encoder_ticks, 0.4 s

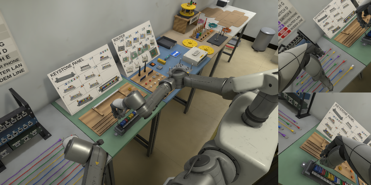R joints 69 19 -72 104 33 -97 92, 610 99 131, 0 -1 -100, 100 0 0, 4, tips 17 38 134, 26 58 136, 7 58 135, -11 47 60. L joints 49 97 -62 130 59 -44 51, 562 398 191, -1 0 -100, -98 20 0, 104, tips 9 10 133, 25 -112 135, 6 -113 135, -11 -113 131. Torso joints 765. Base. Camera 122 562 995, 43 -57 -71, -77 -64 5
2831,2259,1226,3236,2428,947,3097,4,17,38,134,26,58,136,7,58,135,-11,47,60,2608,3149,1342,3523,2723,1543,2626,104,9,10,133,25,-112,135,6,-113,135,-11,-113,131,765,0,0,2048

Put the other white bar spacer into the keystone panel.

2833,2253,1212,3229,2425,957,3108,0,17,46,132,24,51,134,7,56,134,-11,46,60,2608,3150,1342,3523,2724,1544,2626,104,9,10,133,25,-112,135,6,-113,135,-11,-113,131,764,0,0,2048
